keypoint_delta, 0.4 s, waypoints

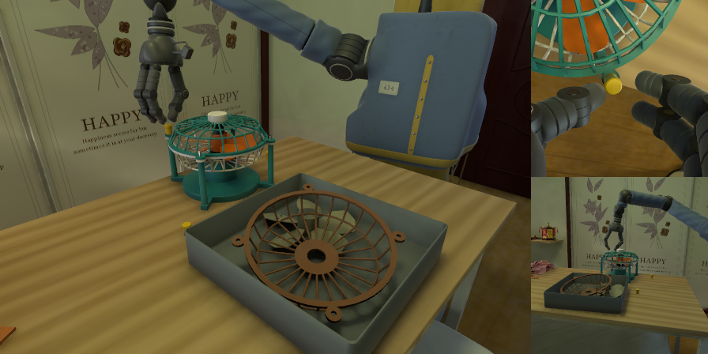R -247 204 799, -4 99 -17, -49 -16 -85, 25, tips 0 -24 176, 15 23 178, -15 23 178. Base. Camera 384, 0 43 90, 100 1 0

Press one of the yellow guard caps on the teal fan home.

R494496463501499529497506520t500500500i500500500m500500500 B500500499
